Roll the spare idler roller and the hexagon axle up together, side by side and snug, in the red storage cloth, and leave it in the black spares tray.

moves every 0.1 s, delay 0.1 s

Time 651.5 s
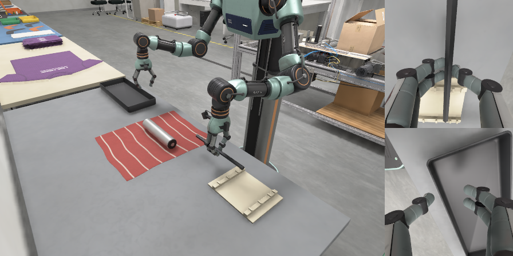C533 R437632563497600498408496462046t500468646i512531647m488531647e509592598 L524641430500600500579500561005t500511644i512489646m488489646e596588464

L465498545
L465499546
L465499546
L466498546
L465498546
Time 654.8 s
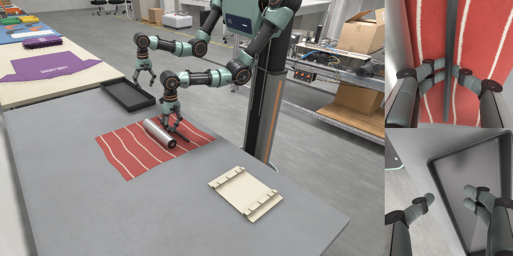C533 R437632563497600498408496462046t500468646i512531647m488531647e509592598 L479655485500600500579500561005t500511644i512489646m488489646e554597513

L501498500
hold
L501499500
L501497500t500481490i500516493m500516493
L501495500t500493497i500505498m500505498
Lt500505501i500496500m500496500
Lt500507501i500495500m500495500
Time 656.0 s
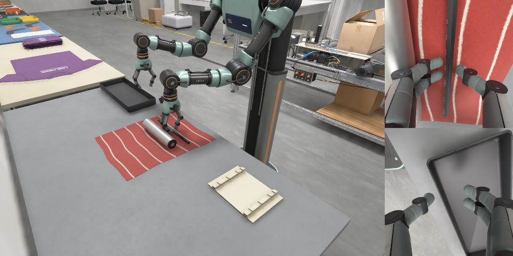C533 R437632563497600498408496462046t500468646i512531647m488531647e509592598 L479654485500600500579500561019t500519646i512483646m488483646e554597512

L501473500
L500465501
L499464500
L495472498499506500500
L489483496499512501500
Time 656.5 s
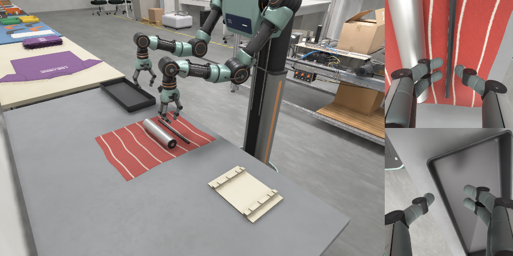C533 R437632563497600498408496462046t500468646i512531647m488531647e509592598 L478638485500600499581501559018t500518645i512483646m488483646e551595513

L485490494499516502500
L484495493499517502500
L489497495499512501500
L496498499500505501500
hold
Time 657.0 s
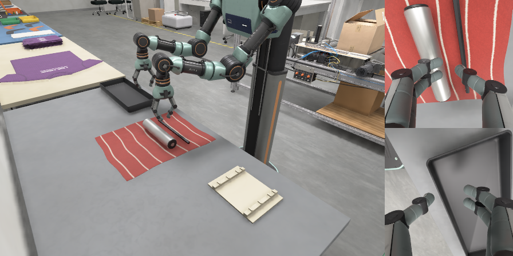C533 R437632563497600498408496462046t500468646i512531647m488531647e509592598 L471635482497600498592503539018t500518645i512483646m488483646e547592510

hold
hold
B496501508
B487504524
B477506541
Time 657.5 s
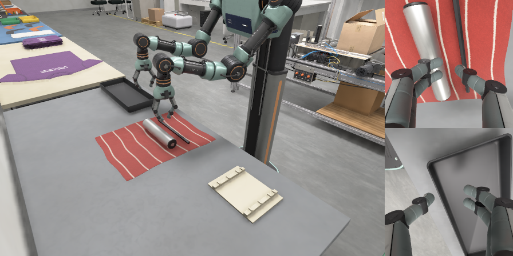C533 R438633559497600498409497459046t500468646i512531647m488531647e511592596 L475636479497600498591503541018t500518645i512483646m488483646e551592509

B469508554
B466509560
B468508557
B474506548
B482504533
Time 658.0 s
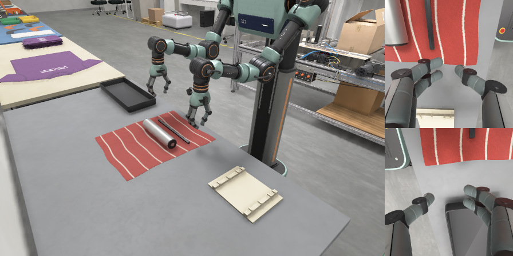C533 R462631535497600497418496443046t500468646i512531647m488531647e523592585 L513635463496600498582504557018t500518645i512483646m488483646e577592507

B493502514
hold
hold
hold
hold
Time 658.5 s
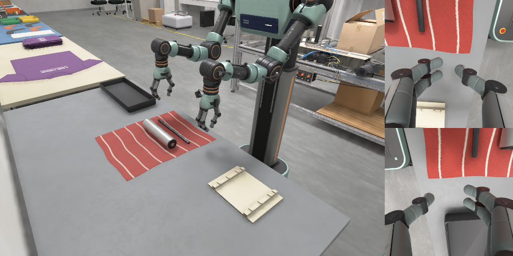C533 R465632530498600497420496440046t500468646i512531647m488531647e527592582 L518636461497600498579503561018t500518645i512483646m488483646e585592507

hold
hold
hold
L500500500
hold
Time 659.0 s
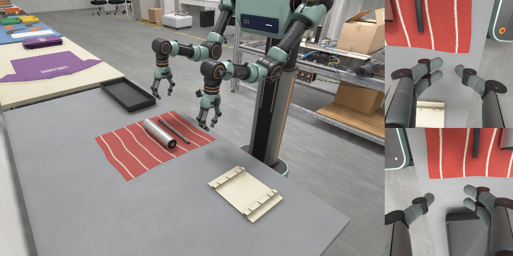C533 R466632530497600497420496440046t500468646i512531647m488531647e527592582 L519636461497600498579504561018t500518645i512483646m488483646e585592507

R502502500 L501501502t500505500i500495500m500495500
R507512497 L499510507t500514500i500486500m500487500
R511524493501500499500 L497520512501500499500m500487500
R513530491 L496526514501500498500
R511528492501500499500 L496525512
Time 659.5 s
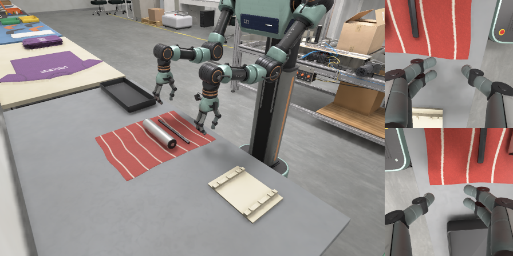C533 R469639528498600498420498440046t500468646i512531647m488531647e529592582 L518642464498600499579502561042t500530646i512471647m488472646e585592509

R509526495 L498521509
R506521497 L500517505500500500500
R504518499500499500500 L501514502
R502515500 L501512501
R500508501 L501507500
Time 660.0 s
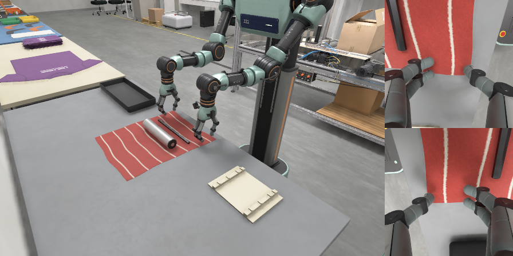C533 R472653526499600499421499439046t500468646i512531647m488531647e531593581 L517653467499600499579501561046t500532646i512469646m488469646e585593510

hold
hold
L501498501
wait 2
R501499500
hold
R501498500
hold
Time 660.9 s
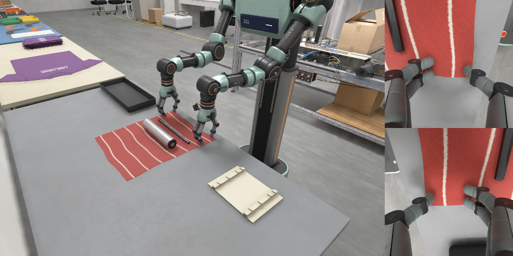C533 R472654526499600499421499439046t500468646i512531647m488531647e531593581 L517654467499600499579501561046t500532646i512469646m488469646e585593510

hold
hold
R501500500 L501500501
R501501500 L501501501
R501502501 L501502501
R501503501 L501502500
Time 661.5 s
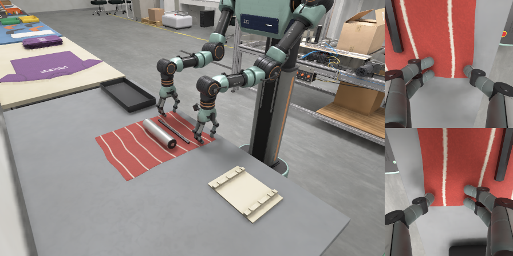C533 R472654526499600499421499439046t500468646i512531647m488531647e531593581 L517654467499600499579501561046t500532645i512469646m488469646e585593510

R501503501 L501502500
R501504501 L501503500
hold
hold
Rt500505500i500495500m500495500 L500503500t500496500i500505500m500505500
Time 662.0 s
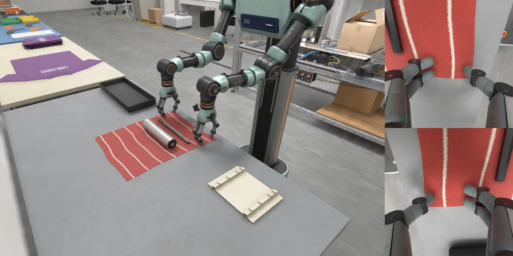C533 R472654526499600499421499439046t500468645i512531647m488531647e530592581 L517654467499600499580501561046t500532645i512469646m488469646e585592510

R500503500
R499503500i500495500m500495500 L499503499i500505500
R498503499t500505500i500495500m500495500 L498503498t500496500i500505500m500505500
R498503499t500505500i500495500m500495500 L498503498t500496500i500505500
R498503499i500495500m500495500 L499502499t500496500i500505500m500504500
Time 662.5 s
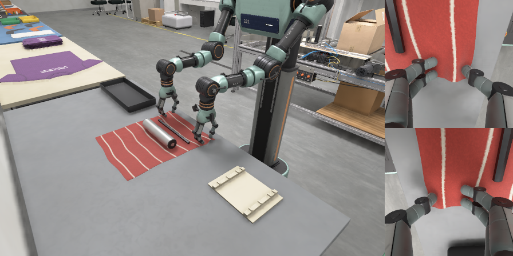C533 R471654525499600499421499439034t500474645i512525647m488525646e529591580 L516654466499600499580501561035t500528645i512476646m488476646e584591509

R498503499t500504500i500495500m500495500 L499502499t500496500i500505500m500504500
Rt500504500i500495500m500495500 L498502498t500496500i500505500m500504500
R499502500t500504500i500495500m500496500 Lt500496500i500505500m500504500
R499503500t500504500i500495500m500496500 L499503499t500496500i500505500m500504500
R498503500t500504500i500495500m500496500 L499502499i500505500m500504500
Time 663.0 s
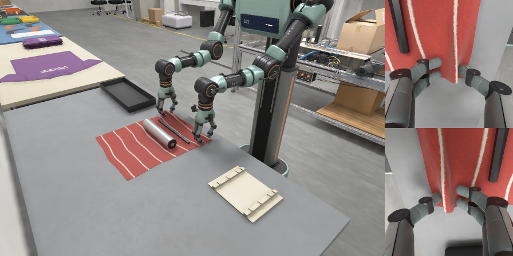C533 R470654524499600499421499439021t500480645i512518647m488518646e528590579 L515655465499600499580501561023t500522645i512482646m488482646e583590508

R498503500t500504501i500495500m500496501 L499502499t500497500i500505500m500504500
R498503499t500503501i500495500m500496501 L499503498t500497501i500505500m500504501
Rt500504500i500495500m500496500 L499503498t500497501i500505500m500504501
R499503500t500504500i500495500m500495500 L499503499t500497500i500505500m500504500
R498503499t500504500i500495500m500495500 L499503499t500496500i500505500m500505500
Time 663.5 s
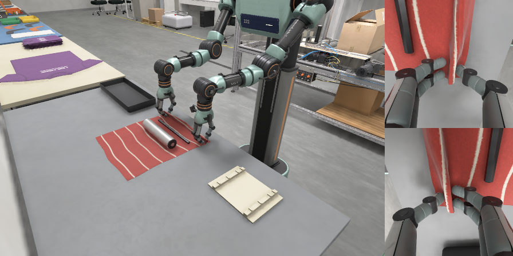C533 R469654523499600499421499439010t500485645i512512647m488513646e527589579 L514654465499600499580502561013t500518645i512488647m488487647e582589507

R498503499t500504500i500495500m500495500 L499503498t500496500i500505500m500505500
R498503500t500504500i500495500m500496500 L499503498i500505500m500504500
R499503500i500495500m500496500 L499503499t500497500i500505500m500504500
Rt500504501i500495500m500496501 Lt500497500i500505500m500504500
Rt500502500i500495500m500496500 Li500505500m500504500
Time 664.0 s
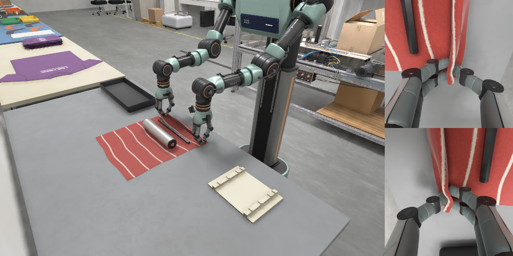C533 R467654522499600499421499439000t500490645i512506647m488506646e525588578 L512654464499600499579502561001t500513645i512495646m488494646e581588505

R501503502t500499500i500495500m500495500 L502502501t500497501m500504500
Rt500507497i500494497m500494497 Lt500496501i500504500m500504501
Rt500518491i500486492m500487493 L502503501t500495500m500504500
Rt500527485i500480488m500481489 Lt500492497i500508497m500506497
Rt500528484i500479488m500480489 Lt500481491i500516492m500515493
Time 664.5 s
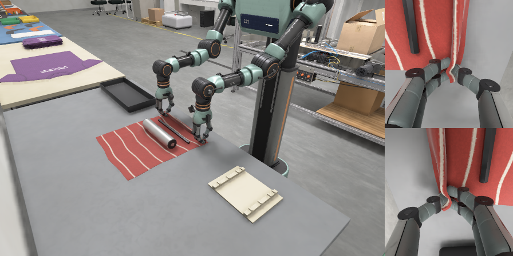C533 R467654522499600499421499439000t500491645i512504647m488503646e525588578 L512654464499600499579502561000t500512647i512497648m488497648e581588505

Lt500473484i500523487m500521488
Lt500472483i500524486m500522487
hold
R500501501 L502502500t500473484i500523487m500521488
R499493499500500501500 L499494499500500500500
R496483497499500502500 L496484497499500502500
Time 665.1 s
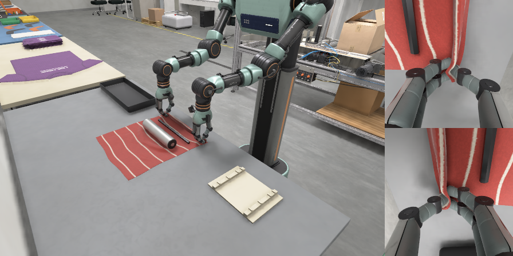C533 R467654522499600499421499439000t500492645i512504647m488503646e525588578 L512654464499600499579502561000t500510645i512498647m488498646e581588505

R493477494497500504500 L492477495497500504500
R490476491495501506500 L489476493496500506500
R486479489493500508500 L485479490495500509500
R482482486491500510500 L481483486493500512500
R480488485491500510500 L480488485492500512500
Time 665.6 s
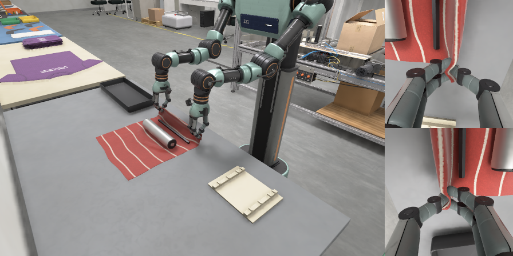C533 R461643517489599490422485440000t500492645i512504647m488503646e526588577 L505644459488599492578515560000t500510645i512498647m488498646e580588506

R480492485491500510500 L481492485493500511500
R480495485491499510500 L481495485493500511500
R481498486491499510500 L482498486493501511500
R481499486491500509500 L482499486494501511500
R481499487492500509500 L482499486494501511500
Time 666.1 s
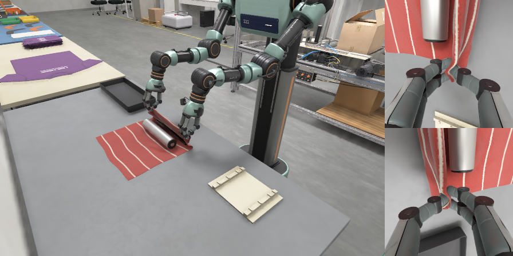C533 R450641508472592474427462444000t500492645i512504647m488503646e524587577 L494641450468593480574538556000t500510645i512499647m488498646e580587504

R482500487492499509500 L482501486494500510500
R484503488492499508500 L483503487494500510500
R485504489493499508500 L485504489494501509500
R486505490493500508500 L488505490495501508500
R487505491493500507500 L488505490495500508500
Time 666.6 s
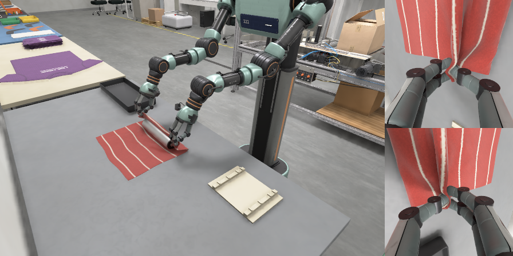C533 R440642500459583462434444449000t500492645i512504647m488503646e521586577 L484643443452583471566556551000t500510645i512499647m488498646e579585501

R488506491494499507500 L488506490495500508500
R490508493495499506500 L490508492495501507500
R492510495496500505500 L493510494496501505500
R496511497497500503500 L497511497498500503500
R499511499 L500511499499500502500
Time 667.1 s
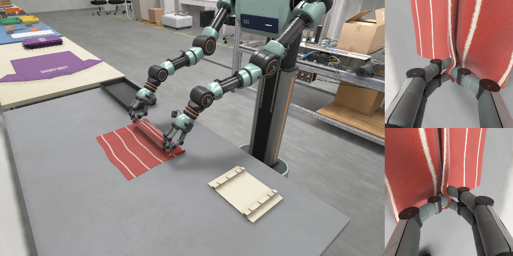C533 R434646496451575454441434455000t500492645i512504647m488503646e518583576 L478647438443575465560566546000t500510645i512498647m488498646e577582498

R502510502 L503510502500500500500
R504508504501500500500 L505508503
R504504504 L504504503
R503500502
hold
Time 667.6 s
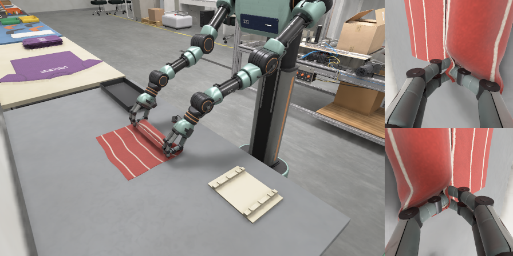C533 R434652496451574454441433455000t500492645i512504647m488503646e516581575 L478652438443574465559567545000t500510645i512498647m488498646e576580497

L503499501500500499500
hold
hold
L502500501
hold
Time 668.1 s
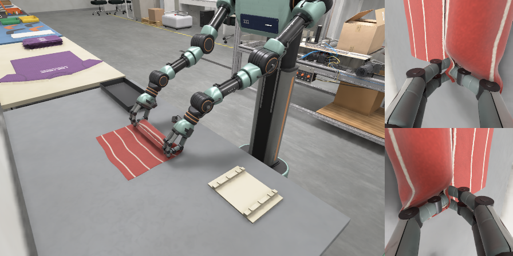C533 R434652496451574454441433455000t500492645i512504647m488503646e516581575 L478652438443574465559567546000t500510645i512498647m488498646e576580497

Rt500525485i500479488m500482489 Lt500475485i500521488m500520489
R501497502t500512492i500492494m500495495 L502498501t500487492i500508494m500507495
R500495501t500489499i500515499m500516500 L502496500t500510499i500484499m500483500
R499495500t500474501i500527500m500523501 L501495500t500524500i500475500m500474500
R499494499t500471502i500529501m500531502 L499494499t500528501i500468500m500474500
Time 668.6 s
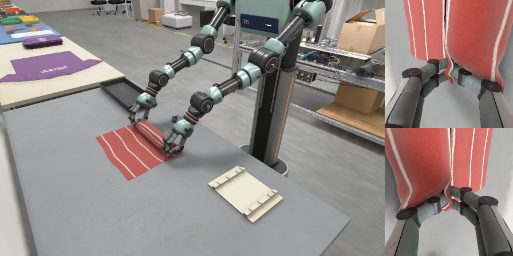C533 R433651496451574454441433455015t500483644i512515646m488514646e516580575 L478651438443575465559566546014t500518644i512487646m488486646e576580497

R499493499t500481501i500520501m500521501 L498493499t500519501i500478500m500479500
R499494499t500490500i500508500m500511500 L499494500t500512501i500489500
R499495499500500499500t500494500 L500495500t500509501
R499491500 L500491500501500499500t500508501
R501481503503500497500 L503482500503500497500
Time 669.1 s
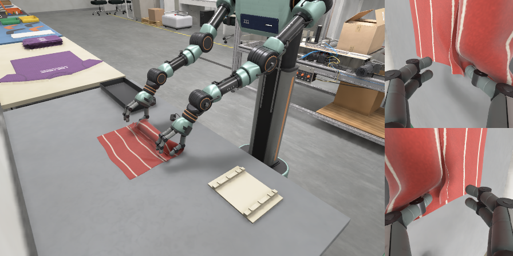C533 R432649495452575454441434455053t500464645i512534647m488534647e515579574 L477649437444575465560566546053t500536645i512466647m488466646e575578496

R503473507506501494500t500500501 L507473501504499494500t500503500
R506470510507501492500t500502501 L512471503505499491500t500497500
R510476514508501491500t500502500 L516476506506500489500t500495500
R517484519510501489500t500502500 L523483511508500488500
R523491523511501488500 L528491515509499486500
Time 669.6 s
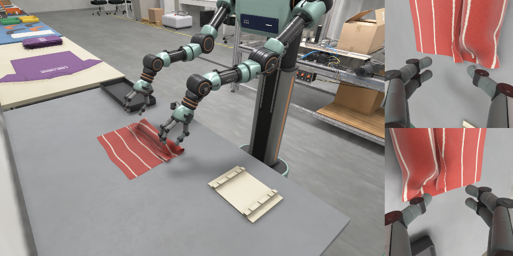C533 R435637500461585464432448448053t500464646i512534647m488534647e516580575 L482637439456585472568552552054t500537646i512466647m488466646e576580497

R526496526512500487500 L532497518509499485500
R527499527512500487500 L533498519509499485500
R527499527512501487500 L533499519509500485500
R527499526512501487500 L532499519509500485500
R527500526512500487500 L532500519509499485500
